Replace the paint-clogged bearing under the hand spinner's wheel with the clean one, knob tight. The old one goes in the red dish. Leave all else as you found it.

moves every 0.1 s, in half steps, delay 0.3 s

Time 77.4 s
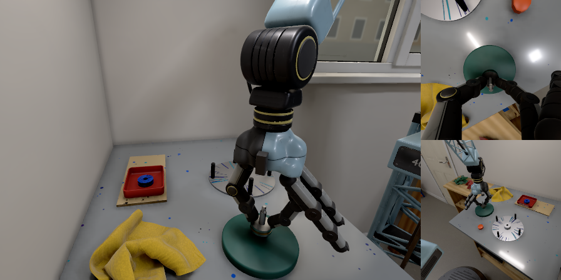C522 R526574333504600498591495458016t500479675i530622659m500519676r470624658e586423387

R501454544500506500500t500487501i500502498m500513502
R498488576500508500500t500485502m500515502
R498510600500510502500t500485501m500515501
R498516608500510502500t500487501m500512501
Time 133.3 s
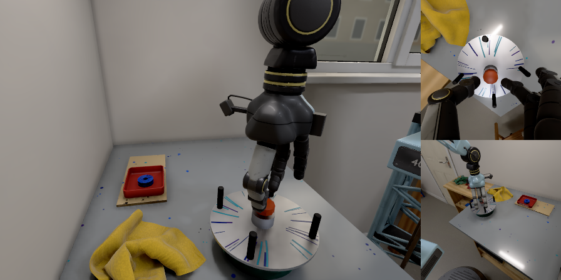C522 R527556333500600500557500582053t500461675i530608670m500537678r470609669e615408342

R522432506t500487500i500507495m500511500
R514458503t500487500m500512500
R506480500t500487500m500512500
R502494500t500490500m500510500
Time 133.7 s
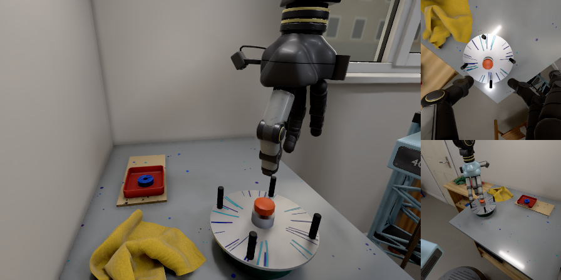C522 R531537334499600500557500582080t500447676i530622659m500551678r470623659e628403350

Rt500494500m500506500
hold
hold
hold
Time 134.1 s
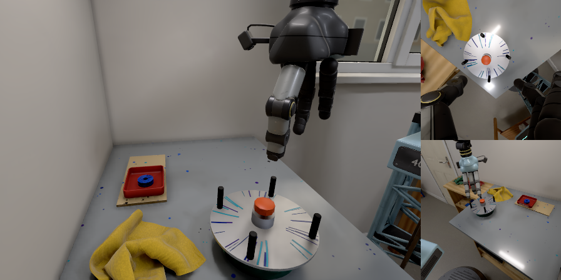C522 R533533335500600500557500582105t500435676i530625657m500563678r470624657e630403351

hold
R500502500
hold
R500502500
hold
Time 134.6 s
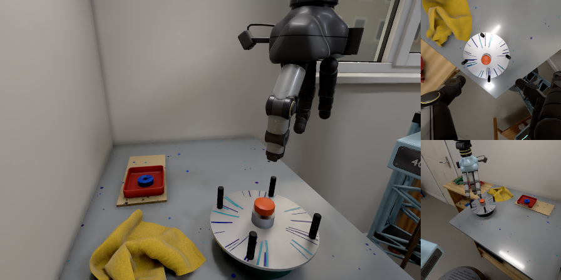C522 R533533335500600500557500582109t500433676i530625657m500565678r470624657e630403351

hold
hold
hold
hold
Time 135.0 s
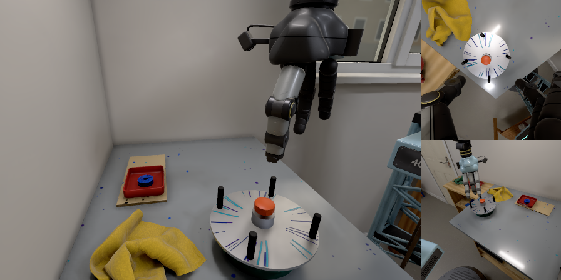C522 R533533335500600500557500582109t500433676i530625657m500565678r470624657e630403351

hold
hold
hold
hold
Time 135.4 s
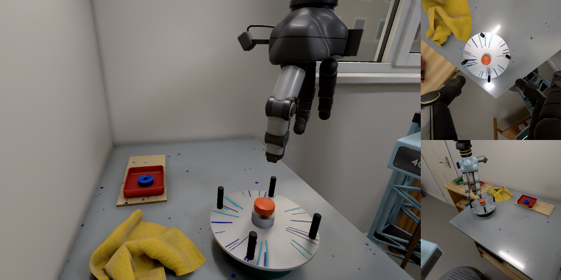C522 R533533335500600500557500582109t500433676i530625657m500565678r470624657e630403351

done
